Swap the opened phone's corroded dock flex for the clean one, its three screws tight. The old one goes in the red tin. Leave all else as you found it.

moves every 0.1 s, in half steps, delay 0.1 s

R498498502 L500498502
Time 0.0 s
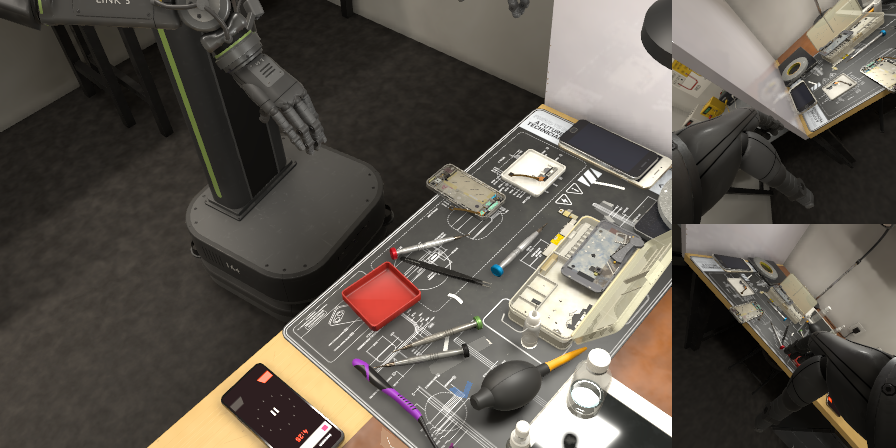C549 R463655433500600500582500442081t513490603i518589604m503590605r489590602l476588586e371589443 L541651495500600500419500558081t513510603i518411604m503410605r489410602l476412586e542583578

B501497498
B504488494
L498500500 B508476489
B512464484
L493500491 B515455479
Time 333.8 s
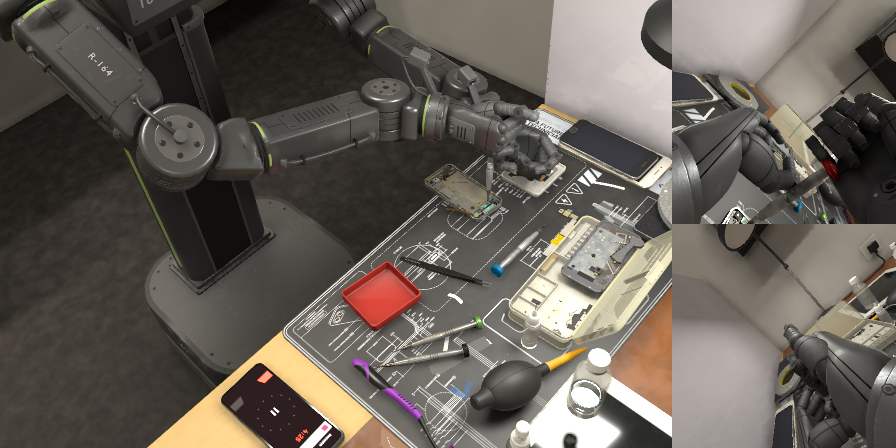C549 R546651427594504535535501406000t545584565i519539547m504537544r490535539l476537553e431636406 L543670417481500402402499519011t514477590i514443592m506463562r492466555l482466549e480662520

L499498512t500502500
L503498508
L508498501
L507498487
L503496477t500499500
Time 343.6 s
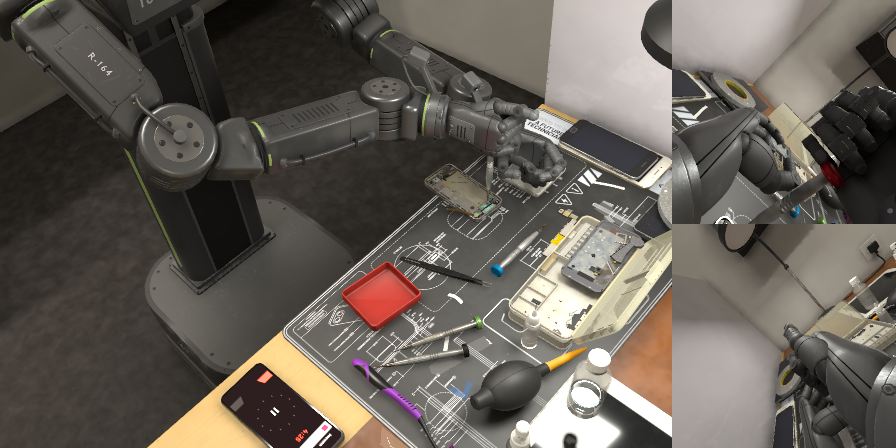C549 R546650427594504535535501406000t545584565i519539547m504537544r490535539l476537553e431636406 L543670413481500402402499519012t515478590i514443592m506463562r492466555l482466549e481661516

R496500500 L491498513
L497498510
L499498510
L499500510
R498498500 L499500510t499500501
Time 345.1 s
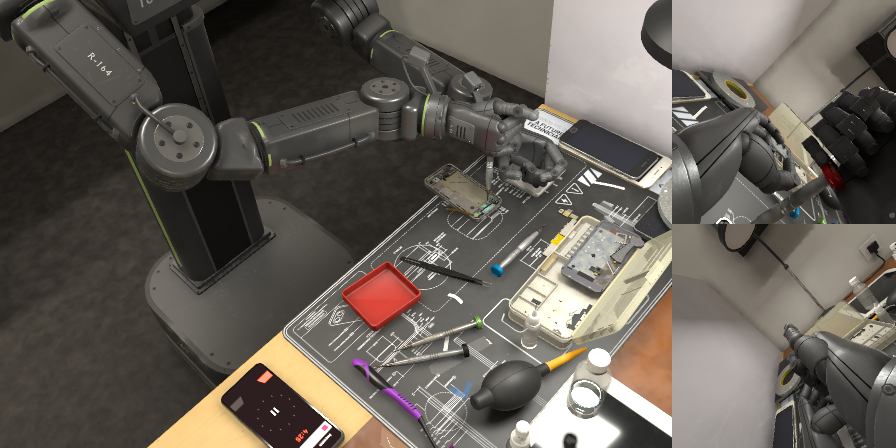C549 R546650428594504535535501406000t545584565i519539547m504537544r490535539l476537553e431636406 L544670413481500402402499519012t514478591i514443592m506463562r492466555l482466549e481661516

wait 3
L490498503
L485498508
L487498512
L493498513
L497498512
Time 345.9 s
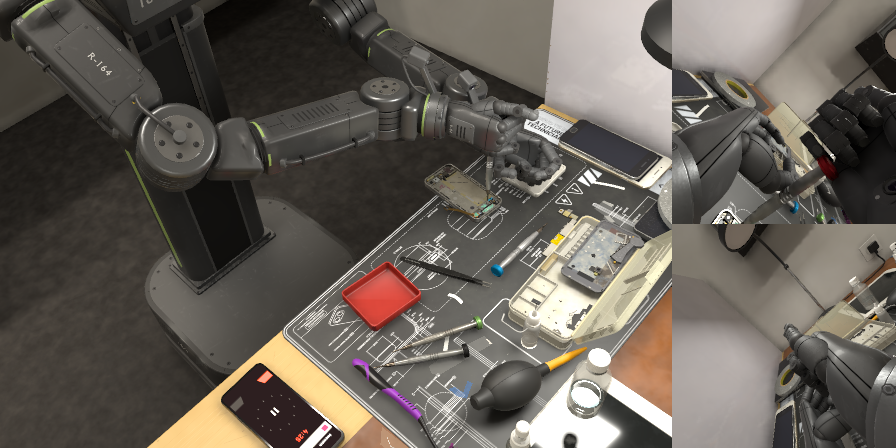C549 R546650428594504535535501406000t545584565i519539547m504537544r490535539l476537553e431636406 L542669414481500402402499519012t514478591i514443592m506463562r492466555l482466549e481662518

L499500512t501501499
L499500512
L499500512
L503500508
L506498501
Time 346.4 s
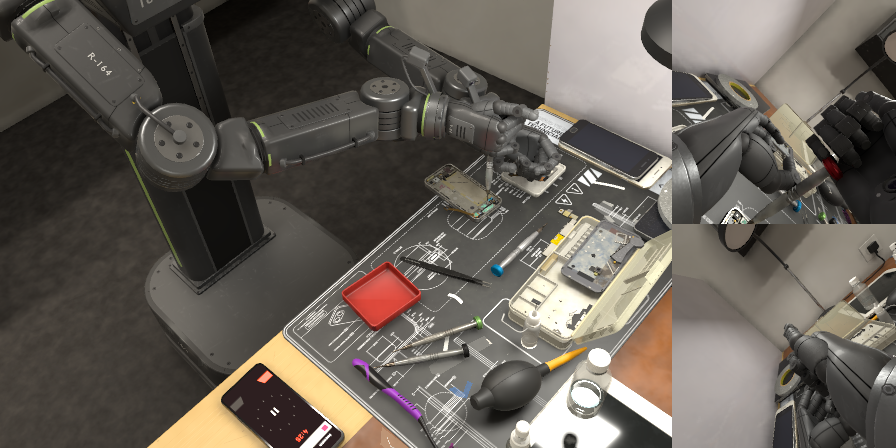C549 R546650428594504535535501406000t545584565i519539547m504537544r490535539l476537553e431636406 L543670416481500402402499519012t515478590i514443592m506463562r492466555l482466549e480662520

L507498493
L504496485
L500498482
L497496478
L496498484
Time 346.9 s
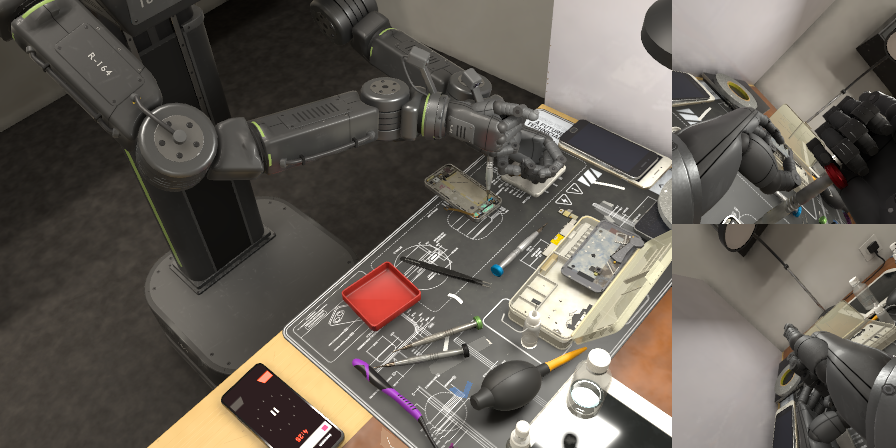C549 R546650428594504535535501406000t545584565i519539547m504537544r490535539l476537553e431636406 L544670414481500402402499519012t515478590i514443592m506463562r492466555l482466549e481662518

hold
hold
hold
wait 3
L490498503
L487498506
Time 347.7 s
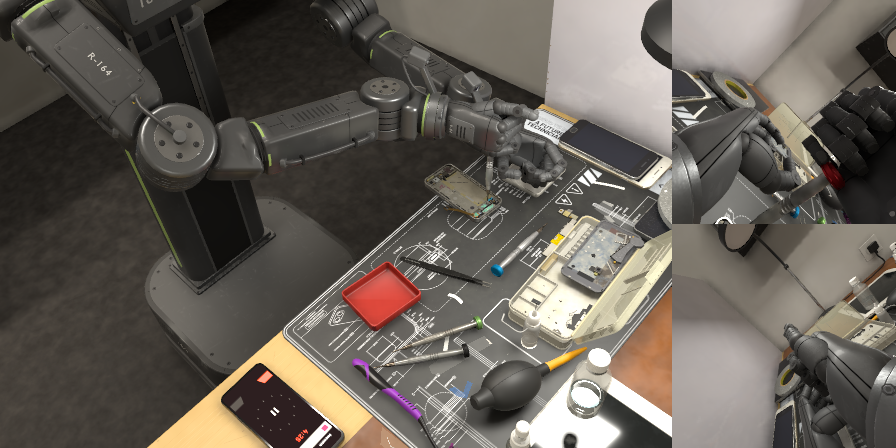C549 R546650428594504535535501406000t545584565i519539547m504537544r490535539l476537553e431636406 L544670413481500402402499519012t515478590i514443592m506463562r492466555l482466549e481662516

L487498508
L493498509
L497498508
L497498508
L497498508t499500501
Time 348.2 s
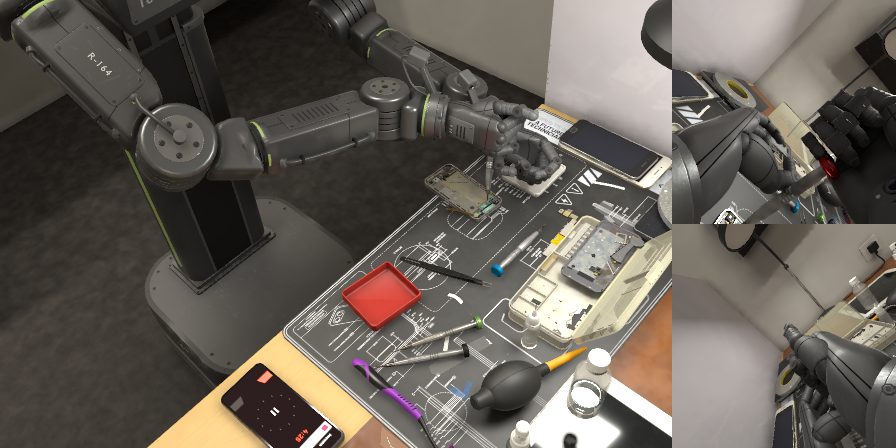C549 R546650428594504535535501406000t545584565i519539547m504537544r490535539l476537553e431636406 L542670414481500402402499519012t515478590i514443592m506463562r492466555l482466549e480662518

L497498508
L499498508
L499500508
L499500508t500501500
L499500508
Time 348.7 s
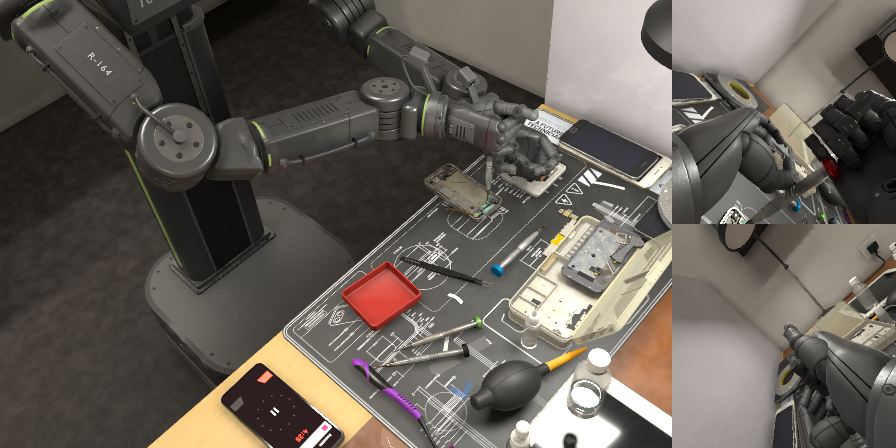C549 R546650428594504535535501406000t545584565i519539547m504537544r490535539l476537553e431636406 L542670416481500402402499519011t514477591i514443592m506463562r492466555l482466549e480662520

L503498506t500502500
L506498501
L507496493
L504496485t500500499
L500498480t500499500
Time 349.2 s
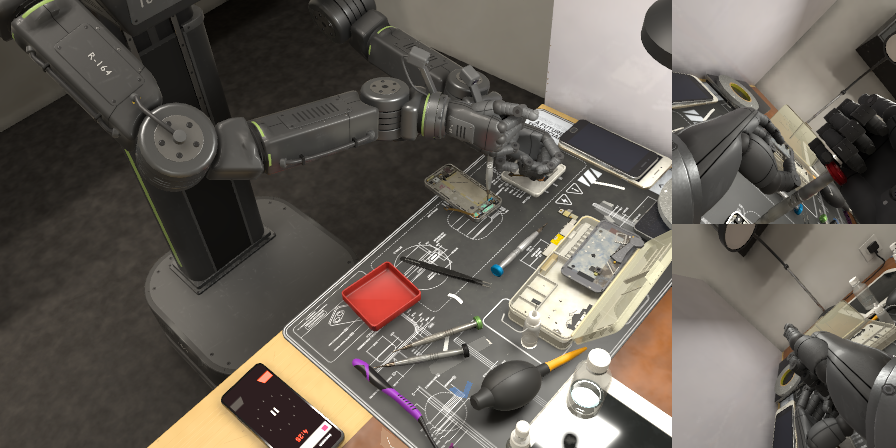C549 R546650428594504535535501406000t545584565i519539547m504537544r490535539l476537553e431636406 L544670416481500402402500519013t514479591i514443592m506463562r492466555l482466549e480662519

L497498476
L496498482e509498489
Le509498495
hold
hold
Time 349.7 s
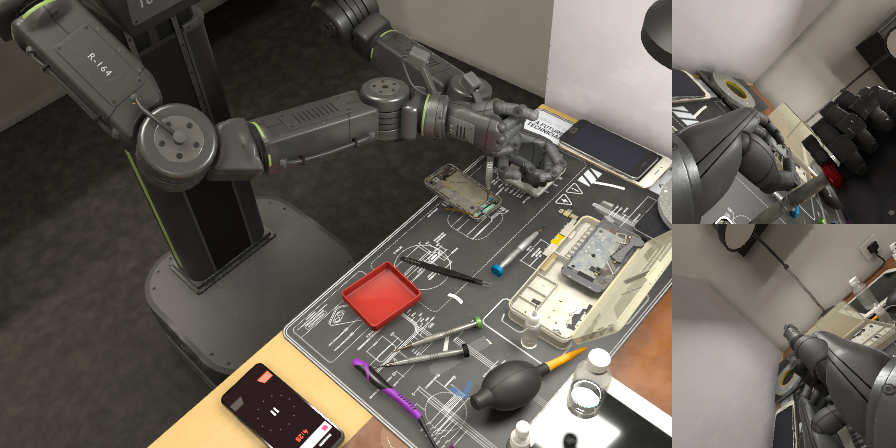C549 R546650427594504535535501406000t545584565i519539547m504537544r490535539l476537553e431636406 L544670413481500402402500519012t514478591i514443592m506463562r492466555l482466549e482661516

hold
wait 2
L493498505
R498496500 L487496508
L487498510
L493498509
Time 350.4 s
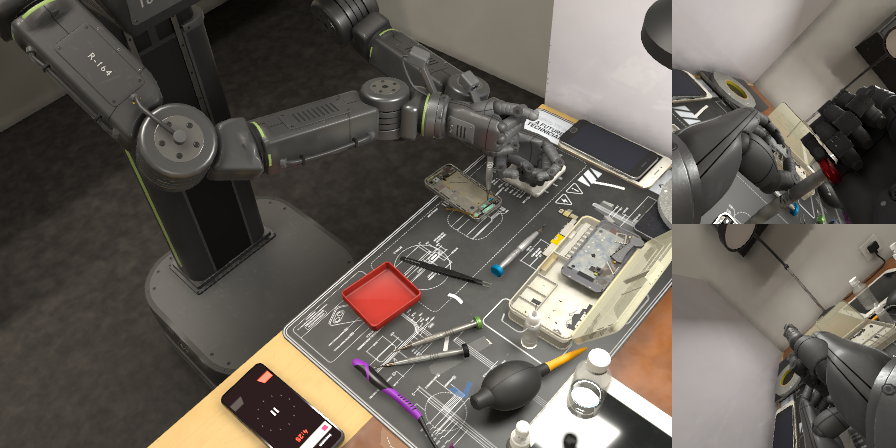C549 R546650428594504535535501406000t545584565i519539547m504537544r490535539l476537553e431636406 L543670413481500402402499519012t514478591i514443592m506463562r492466555l482466549e481661517

L497498508
L499498508
L499498508
R496498500 L499500508
L497500508
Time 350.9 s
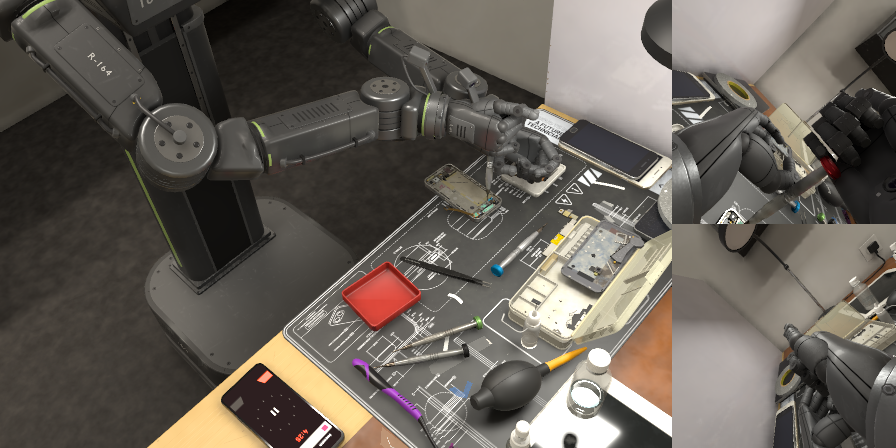C549 R546650427594504535535501406000t545584565i519539547m504537544r490535539l476537553e431636406 L543670415481500402402499519012t514478591i514443592m506463562r492466555l482466549e481662519

L499500508
L503498506
L506498501
L505498493
L503498488
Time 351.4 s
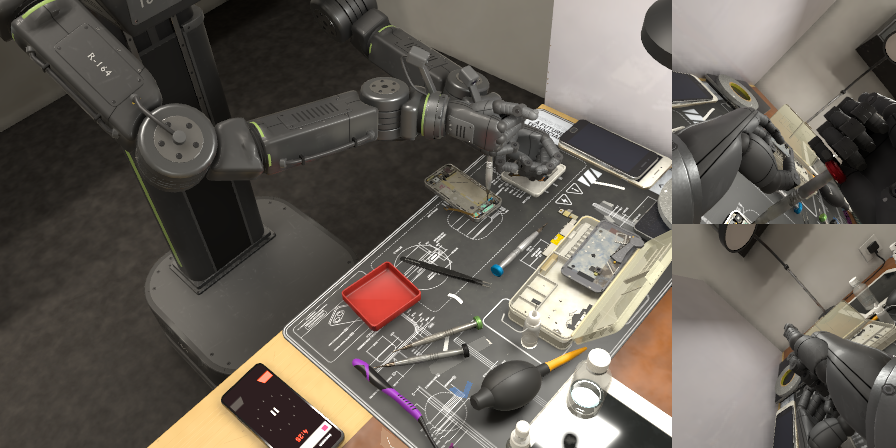C549 R546650428594504535535501406000t545584565i519539547m504537544r490535539l476537553e431636406 L543670416481500402402499519012t514478591i514443592m506463562r492466555l482466549e481662520

L500498482
L498496480
L496496484
hold
hold
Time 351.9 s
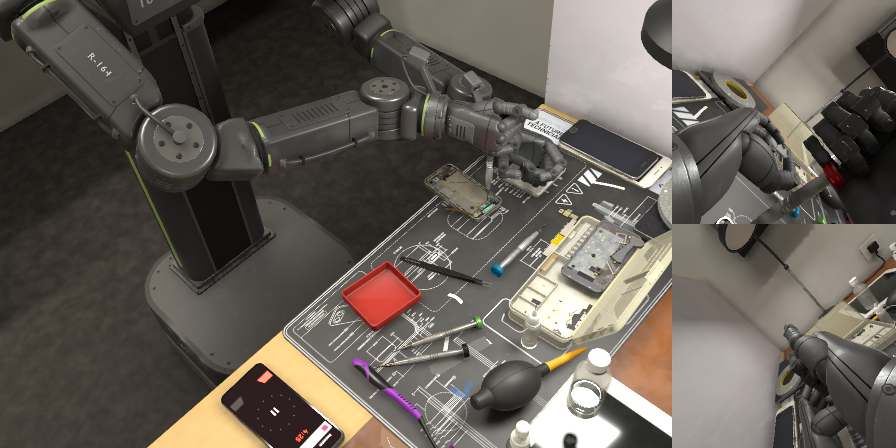C549 R546650427594504535535501406000t545584565i519539547m504537544r490535539l476537553e431636406 L544670413481500402402499519012t514478591i514443592m506463562r492466555l482466549e482661517

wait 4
L493498505
L487498508
L487498510
L491498509
L497498508
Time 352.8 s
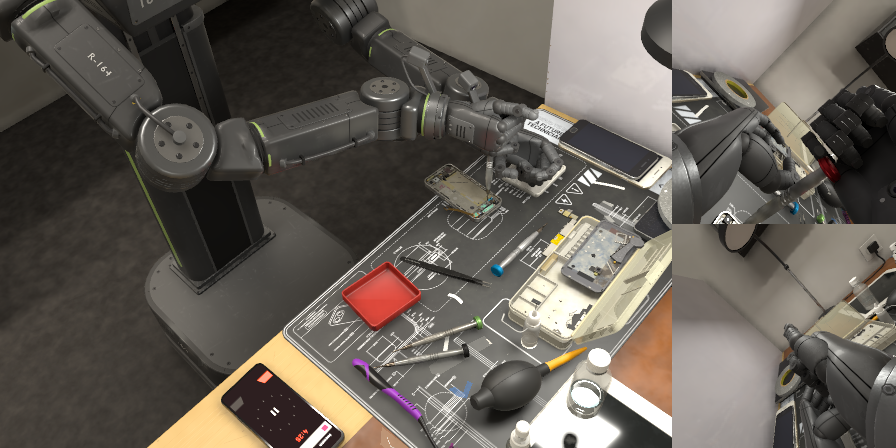C549 R546650428594504535535501406000t545584565i519539547m504537544r490535539l476537553e431636406 L542670414481500402402499519012t514478591i514443592m506463562r492466555l482466549e481662518

R498500498 L499500508
L499500508
L499498508
L497498508
L499498508
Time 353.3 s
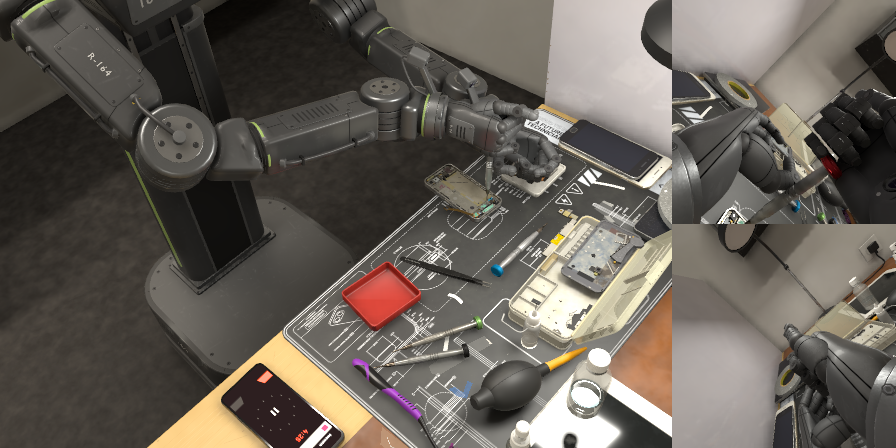C549 R546650427594504535535501406000t545584565i519539547m504537544r490535539l476537553e431636406 L542670415481500402402499519012t514478591i514443592m506463562r492466555l482466549e481662519

L502500504
L506498499
L507498493
L505498489
L500498482
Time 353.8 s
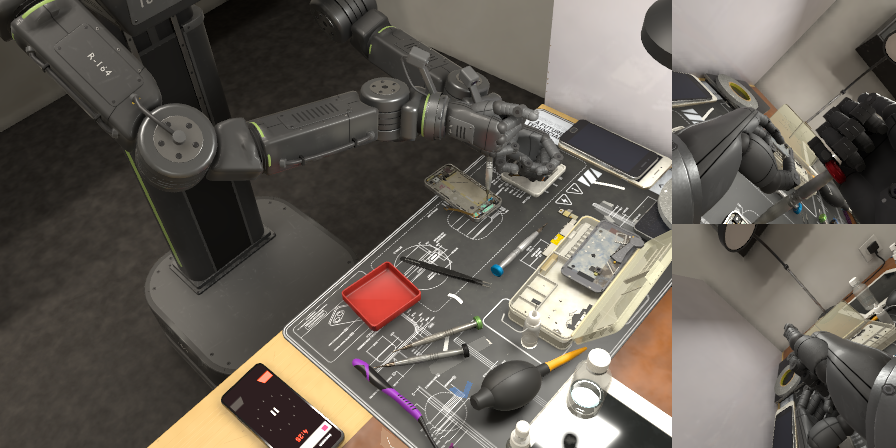C549 R546650427594504535535501406000t545584565i519539547m504537544r490535539l476537553e431636406 L543670416481500402402499519012t514478591i514443592m506463562r492466555l482466549e481662519

L498496480
L496498484
hold
hold
hold
